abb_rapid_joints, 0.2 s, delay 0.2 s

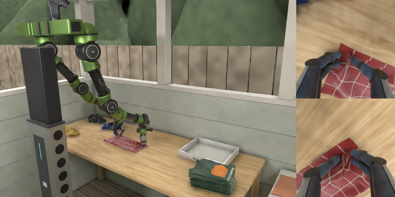R joints 14 12 55 44 -57 93, 522 -264 823, -1 0 -100, -62 -78 1, 24, tips 0 -22 146, 12 20 147, -12 20 147. L joints -13 30 25 51 -47 84, 566 41 822, 0 1 -100, 24 -97 -1, 23, tips 0 21 145, 12 -19 146, -12 -19 146. Torso joints 835. Base. Camera -890 -1408 1659, 77 59 -25, 60 -80 -2
T_ROB_R: MoveAbsJ [13.7,11.6,54.9,43.9,-56.8,93.0], vmax, fine, tool0;
T_ROB_R: g_MoveTo 24.4;
T_ROB_R: Set_thumb [0.0,-21.5,145.6];
T_ROB_R: Set_index [11.5,20.1,146.8];
T_ROB_R: Set_middle [-11.5,19.9,146.9];
T_ROB_L: MoveAbsJ [-13.5,30.4,24.6,50.9,-46.8,83.6], vmax, fine, tool0;
T_ROB_L: g_MoveTo 22.6;
T_ROB_L: Set_thumb [0.0,20.8,145.0];
T_ROB_L: Set_index [11.5,-18.8,146.0];
T_ROB_L: Set_middle [-11.5,-19.0,146.2];
Set_torso [834.8];
Set_base [0.0,0.0,0.0];

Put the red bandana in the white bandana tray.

T_ROB_R: MoveAbsJ [14.1,11.9,54.7,43.8,-57.1,92.8], vmax, fine, tool0;
T_ROB_R: g_MoveTo 26.9;
T_ROB_R: Set_thumb [0.0,-22.9,145.7];
T_ROB_R: Set_index [11.5,21.9,147.0];
T_ROB_R: Set_middle [-11.5,22.1,147.1];
T_ROB_L: MoveAbsJ [-13.2,30.2,25.1,50.7,-47.3,83.8], vmax, fine, tool0;
T_ROB_L: g_MoveTo 27.6;
T_ROB_L: Set_thumb [0.0,23.5,144.7];
T_ROB_L: Set_index [11.5,-22.3,145.9];
T_ROB_L: Set_middle [-11.5,-22.1,146.3];
